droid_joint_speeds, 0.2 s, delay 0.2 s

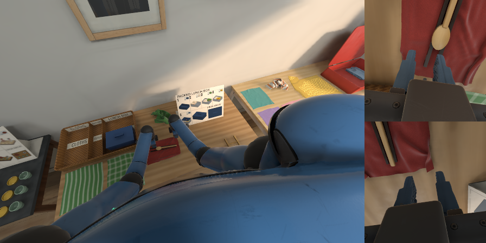R joints -12 14 68 0 -83 -72, 506 -122 836, 0 0 -100, 100 -9 0, 33. L joints -20 16 63 0 -79 -76, 494 62 823, 0 0 -100, -99 10 0, 30. Torso joints 815. Base. Camera 94 -24 1726, 49 -18 -85, -35 -94 0

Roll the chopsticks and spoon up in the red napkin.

[-0.09, 0.05, -0.10, 0.00, 0.05, 0.09, 0.65, 0.20, 0.04, -0.01, 0.01, -0.03, -0.16, 0.68, 0.000, 0.000, 0.000, 0.00]
